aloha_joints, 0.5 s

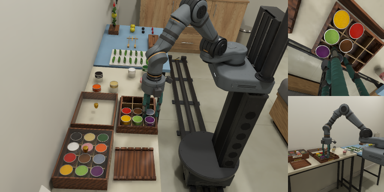R joints -29 -10 38 106 -12 42 -47, 488 304 52, 1 -1 -100, 97 -25 1, 52. Torso joints 733. Base. Camera 560 1183 802, -4 -80 -60, -100 -1 7
[-0.505, -0.170, 0.661, 1.849, -0.210, 0.736, -0.821, 0.41, 0.733, 0.000, 0.000, 0.000]

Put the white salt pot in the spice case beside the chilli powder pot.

[-0.498, -0.172, 0.598, 1.837, -0.233, 0.823, -0.853, 0.43, 0.733, 0.000, 0.000, 0.000]
